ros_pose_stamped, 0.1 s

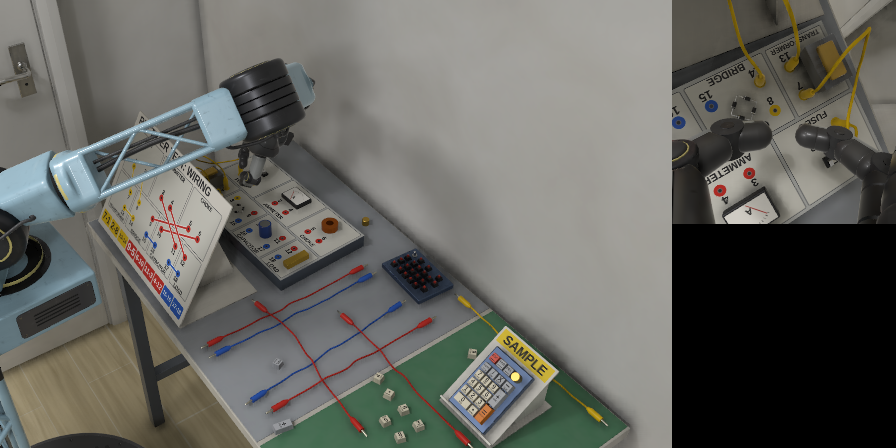R 681 175 113, -29 34 -89, 53 84 15, 20, tips 0 -23 158, 30 117 164, 0 20 160, -30 117 163. Base. Camera -204 -1207 1358, 49 58 -65, 76 -64 1
pose: {position: {x: 0.6808, y: 0.1750, z: 0.1128}, orientation: {x: -0.254, y: -0.939, z: -0.132, w: 0.190}}
gripper: {position: 0.0198}
thumb: {thumb_x: 0.0000, thumb_y: -0.0227, thumb_z: 0.1577}
index: {index_x: 0.0303, index_y: 0.1173, index_z: 0.1635}
middle: {middle_x: 0.0000, middle_y: 0.0204, middle_z: 0.1602}
ring: {ring_x: -0.0303, ring_y: 0.1173, ring_z: 0.1635}
base: {forward: 0.0000, left: 0.0000, turn_left: 0.000}

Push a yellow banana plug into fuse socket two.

pose: {position: {x: 0.6839, y: 0.1370, z: 0.1354}, orientation: {x: -0.234, y: -0.947, z: -0.140, w: 0.169}}
gripper: {position: 0.0349}
thumb: {thumb_x: 0.0000, thumb_y: -0.0314, thumb_z: 0.1582}
index: {index_x: 0.0303, index_y: 0.1228, index_z: 0.1589}
middle: {middle_x: 0.0000, middle_y: 0.0292, middle_z: 0.1602}
ring: {ring_x: -0.0303, ring_y: 0.1229, ring_z: 0.1589}
